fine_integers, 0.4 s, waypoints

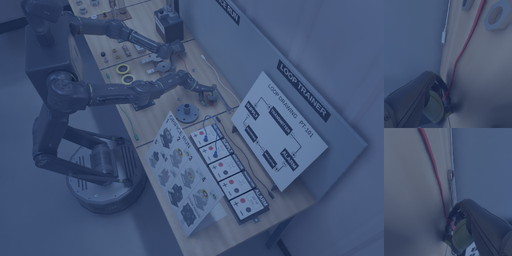R 678 -134 0, 16 -72 -68, 98 17 6, 0, tips 16 35 104, 19 58 105, 6 43 65, -9 39 59, -21 39 53. L 599 319 1, -7 69 -72, -98 -17 -6, 2, tips 16 -36 105, 18 -60 107, 7 -45 62, -10 -43 56, -22 -42 51. Base. Camera 293 -1097 1294, 16 55 -82, 96 -28 -1
67815,-13380,22,15758,18163,-6231,47,1640,3537,10403,1857,5826,10546,627,4343,6508,-930,3941,5867,-2084,3925,5302,59929,31940,75,-19369,15859,7247,192,1628,-3558,10536,1815,-5976,10731,668,-4523,6239,-985,-4298,5595,-2186,-4161,5094,0,0,0

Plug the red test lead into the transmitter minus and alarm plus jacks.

67618,-13461,-641,15767,18245,-6316,0,1797,4439,10058,2117,4572,9902,627,4537,6214,-1001,4215,5638,-2124,4119,5096,59628,31885,-772,-19337,15971,7402,0,1981,-5087,9590,2207,-4216,9734,671,-4485,6260,-1008,-4243,5574,-2117,-4078,5162,13,-9,-1
